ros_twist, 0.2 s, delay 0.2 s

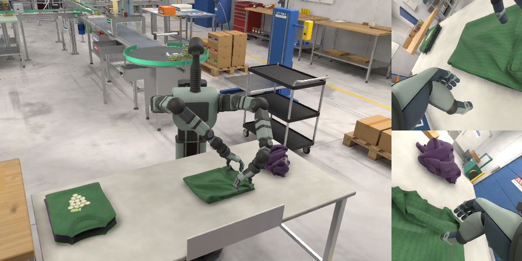R 382 192 893, 1 8 -100, 8 99 8, 50, tips 13 8 105, 17 71 105, 3 71 105, -11 71 102. L 559 199 890, 0 9 -100, 1 100 9, 50, tips 13 -8 104, 18 -71 105, 3 -71 105, -11 -71 102. Base. Camera 2020 -248 1925, -90 12 -43, 12 99 2

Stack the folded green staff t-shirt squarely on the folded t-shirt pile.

right_twist: {linear: {x: -0.011, y: -0.078, z: 0.000}, angular: {x: -0.05, y: 0.07, z: -0.63}}
right_gripper: {position: 0.039}
right_thumb: {thumb_x: 0.000, thumb_y: 0.005, thumb_z: 0.000}
right_index: {index_x: 0.000, index_y: -0.006, index_z: 0.000}
right_middle: {middle_x: 0.000, middle_y: -0.006, middle_z: 0.000}
right_ring: {ring_x: 0.000, ring_y: -0.006, ring_z: 0.000}
left_twist: {linear: {x: -0.007, y: -0.058, z: -0.002}, angular: {x: 0.03, y: -0.02, z: 0.05}}
left_gripper: {position: 0.039}
left_thumb: {thumb_x: 0.000, thumb_y: 0.000, thumb_z: 0.000}
left_index: {index_x: 0.000, index_y: 0.006, index_z: 0.000}
left_middle: {middle_x: 0.000, middle_y: 0.010, middle_z: 0.000}
left_ring: {ring_x: 0.000, ring_y: 0.006, ring_z: 0.000}
cmd_vel: {linear: {x: 0.000, y: 0.000}, angular: {z: 0.00}}
